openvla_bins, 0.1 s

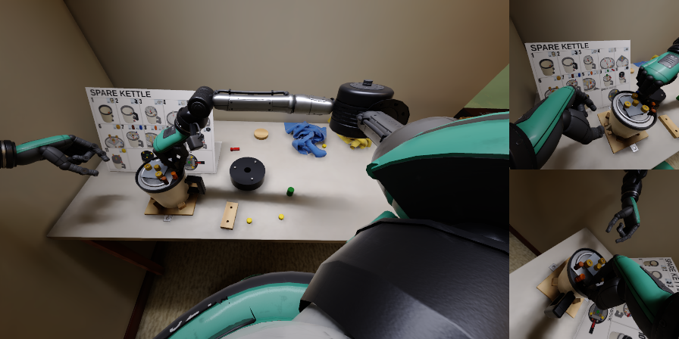R -231 -13 527, -8 60 80, -98 8 -16, 0, tips 15 35 123, 16 55 126, 6 45 62, -10 43 56, -22 42 51. L -421 -13 479, 62 52 59, -6 78 -63, 20, tips 15 -23 125, 15 -71 125, 6 -43 74, -10 -40 66, -21 -39 60. Base. Head -32 48. Camera 567, 3 -63 -77

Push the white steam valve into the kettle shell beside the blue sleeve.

127 129 129 128 128 128 0 128 128 128 128 128 128 128 128 128 128 128 128 128 128 128 128 128 128 128 128 128 52 128 128 128 128 128 128 128 128 128 128 128 128 128 128 128 128 128 128 128 128
